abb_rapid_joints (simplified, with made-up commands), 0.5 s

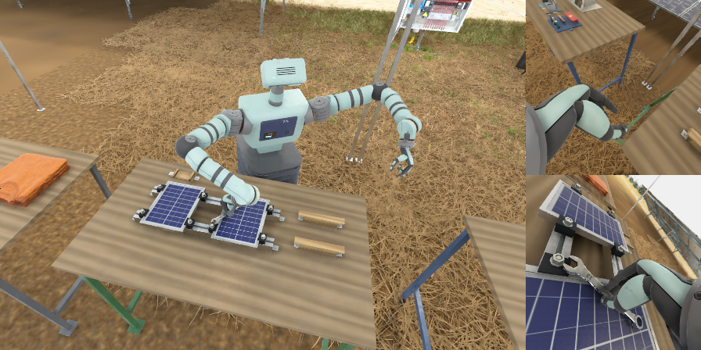R joints 100 71 -99 99 -118 133 -27, 427 -330 74, 2 -6 -100, -92 -40 1, 9, tips 13 27 104, 18 48 105, 3 49 105. L joints 96 106 -88 101 -83 59 -122, 521 397 191, 13 -72 -68, -67 -57 47, 15, tips 13 -20 104, 13 -59 105, 5 -37 62. Torso joints 206. Base. Camera 1123 -430 966, -68 24 -70, 31 95 3
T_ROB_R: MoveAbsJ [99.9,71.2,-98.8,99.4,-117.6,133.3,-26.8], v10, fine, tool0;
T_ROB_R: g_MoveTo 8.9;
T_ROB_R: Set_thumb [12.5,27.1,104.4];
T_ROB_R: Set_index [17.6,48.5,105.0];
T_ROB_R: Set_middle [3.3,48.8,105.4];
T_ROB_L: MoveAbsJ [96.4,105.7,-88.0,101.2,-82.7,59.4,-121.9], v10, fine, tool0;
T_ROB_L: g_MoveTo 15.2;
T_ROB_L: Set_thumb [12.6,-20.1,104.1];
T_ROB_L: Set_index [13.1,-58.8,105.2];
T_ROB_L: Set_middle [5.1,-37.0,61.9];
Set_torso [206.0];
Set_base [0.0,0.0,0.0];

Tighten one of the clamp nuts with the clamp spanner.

T_ROB_R: MoveAbsJ [100.3,71.4,-99.6,98.3,-117.6,132.9,-30.1], v20, fine, tool0;
T_ROB_R: g_MoveTo 0.0;
T_ROB_R: Set_thumb [13.5,39.3,100.5];
T_ROB_R: Set_index [17.1,41.0,102.1];
T_ROB_R: Set_middle [3.5,44.7,103.5];
T_ROB_L: Set_thumb [12.8,-20.1,104.1];
T_ROB_L: Set_index [13.0,-58.9,105.2];
T_ROB_L: Set_middle [4.7,-37.1,61.5];
